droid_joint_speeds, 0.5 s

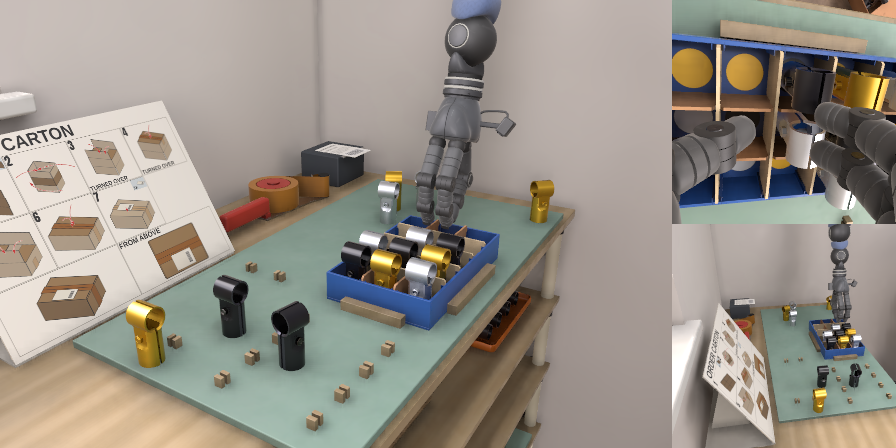R joints 12 125 -95 128 6 -1 77, 150 -720 122, 24 4 -97, 96 17 24, 41, tips 0 -32 176, 15 31 178, -15 31 178. Torso joints 876. Base. Camera 950 -264 470, -70 -60 -38, -65 76 -1

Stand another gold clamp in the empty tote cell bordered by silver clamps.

[0.00, 0.00, -0.32, -0.47, 0.23, 0.58, -0.44, 0.73, 0.000, 0.000, 0.000, 0.000, 0.000, 0.000, 0.000, 0.000, 0.000, 0.000, 0.000, 0.000, 0.000]
